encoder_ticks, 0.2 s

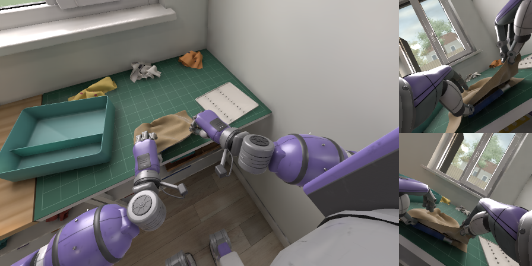R joints 23 56 -40 137 -25 -44 76, 424 -126 86, 52 25 -82, 81 16 56, 0, tips 15 43 126, 21 51 126, 5 50 127, -12 47 122. L joints 54 34 -84 122 -46 -76 94, 437 7 48, 63 -18 -76, -77 1 -64, 40, tips 15 -19 124, 21 -74 125, 4 -75 126, -13 -75 122. Torso joints 429. Base. Head -23 56. Camera 152 -28 499, 51 -22 -83, -40 -92 0
2305,2689,1596,3612,1760,1543,2909,0,15,43,126,21,51,126,5,50,127,-12,47,122,2658,2437,1090,3433,1521,1184,3123,40,15,-19,124,21,-74,125,4,-75,126,-13,-75,122,429,0,0,2048,1782,2689

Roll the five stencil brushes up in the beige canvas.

2305,2689,1596,3613,1761,1542,2909,0,19,80,107,19,29,115,5,36,119,-12,47,122,2655,2466,1097,3452,1523,1194,3129,40,15,-19,125,21,-74,126,4,-75,126,-13,-75,121,429,0,0,2048,1782,2689
